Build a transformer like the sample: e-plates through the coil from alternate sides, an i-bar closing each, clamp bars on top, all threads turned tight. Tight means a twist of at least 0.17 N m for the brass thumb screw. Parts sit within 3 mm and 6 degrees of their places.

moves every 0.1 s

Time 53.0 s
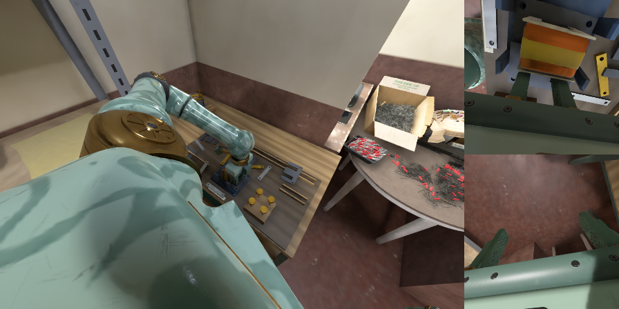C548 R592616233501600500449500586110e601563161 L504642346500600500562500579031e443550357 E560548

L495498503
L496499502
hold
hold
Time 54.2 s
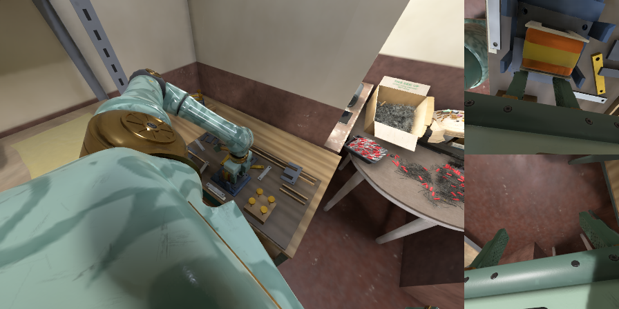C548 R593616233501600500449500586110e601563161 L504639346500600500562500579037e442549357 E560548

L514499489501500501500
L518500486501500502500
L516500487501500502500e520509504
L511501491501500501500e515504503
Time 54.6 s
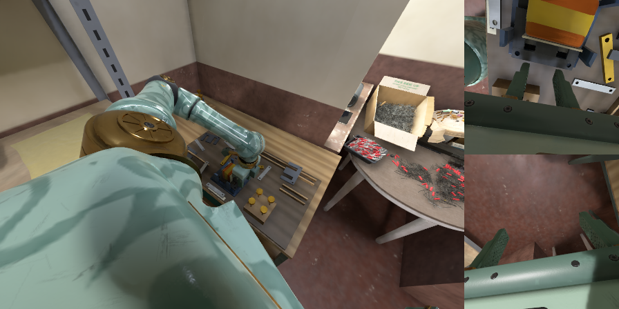C548 R592616233501600500449500586110e601563161 L511639341497600501562501579037e449553359 E560548

L505506495
L500512499
L498510501
L497503502
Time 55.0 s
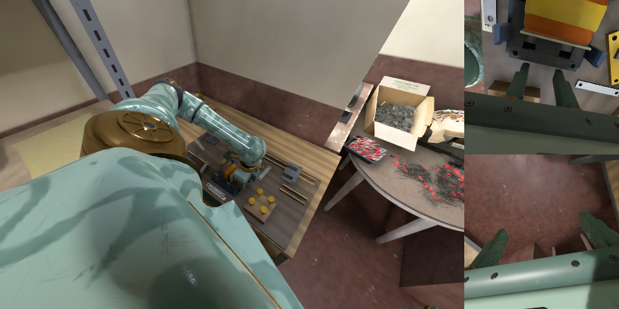C548 R593617233501600500449500586110e601563161 L511643340497600502562501579037e452555359 E560548

L493499504
L491499506
L490500508
L490500508
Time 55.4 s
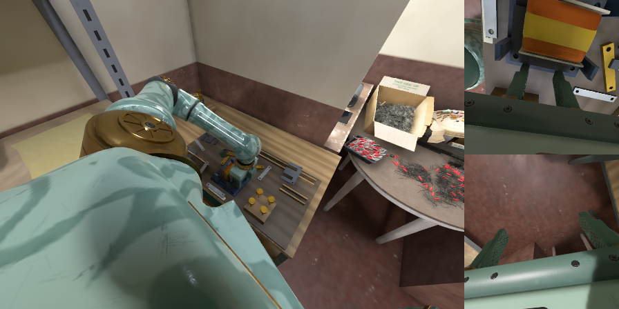C548 R593617233501600500449500586110e601563161 L507643343497600502562501579037e449553358 E560548

L493499505
L495499503
hold
L499500501
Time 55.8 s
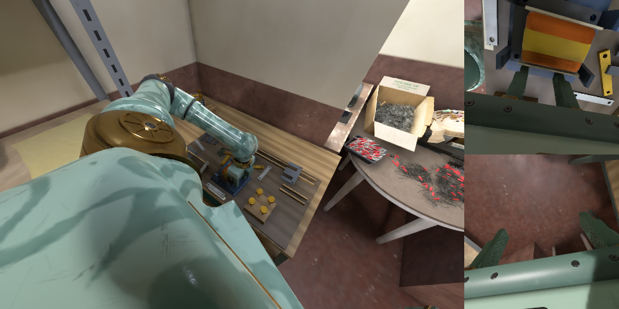C548 R593617233501600500449500586110e601563161 L506643345497600502562500579037e447552358 E560548

hold
hold
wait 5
L501495499
L502489498
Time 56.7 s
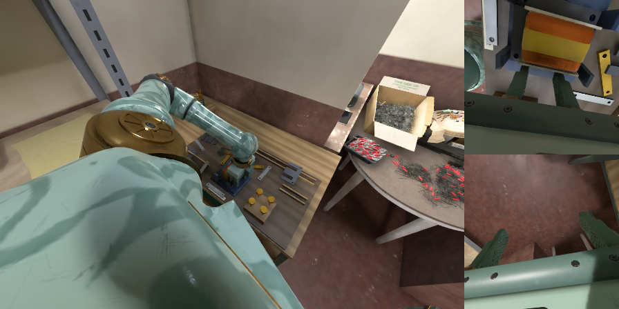C548 R593617233501600500449500586110e601563161 L506642345497600502562500579037e447552358 E560548

L503481497
L503474498
L497471501500499500500
L488473505500498500540
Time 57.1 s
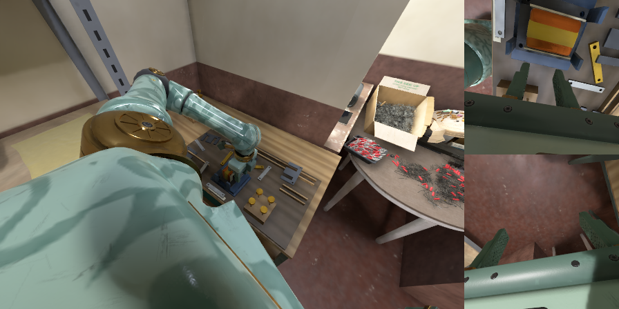C548 R593617233501600500449500586110e601563161 L506632344497600502561500579037e443548358 E560548

L476479511499496499540
L464487516499494499540
L455493520499492499529
L448499523499491499500
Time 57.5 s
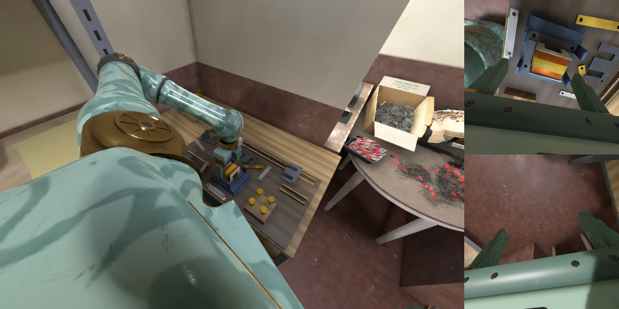C548 R593617233501600500449500586110e601563161 L492625351499600501554500584102e429537352 E560548

L446506525499491498500e465476475
L446513524499491498500e472483477
L452522522499492499500
L459528518499493499500
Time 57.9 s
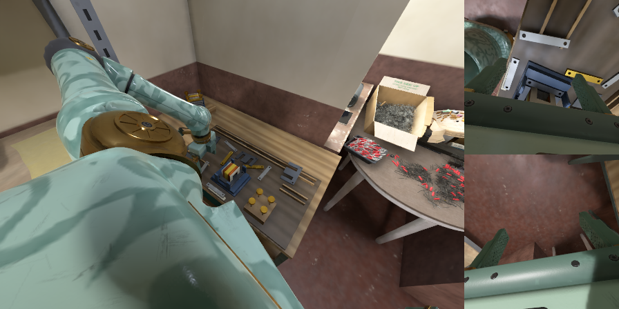C548 R593616233501600500449500586110e601563161 L471629360502600499543500590102e417529343 E560548

L472525513500495499500
L482517508
L492508503
L498502500
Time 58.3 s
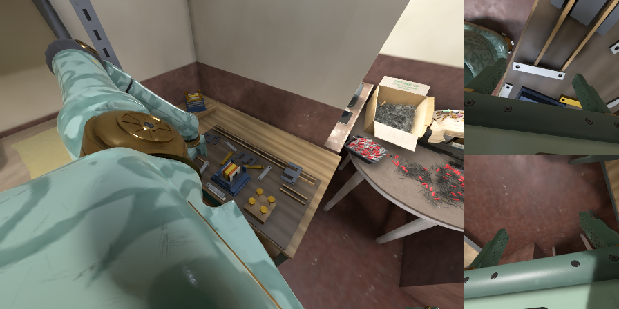C548 R593616233501600500449500586110e601563161 L460639365503600499538500592102e417530343 E560548

hold
hold
L501503500
L501507499501500501500
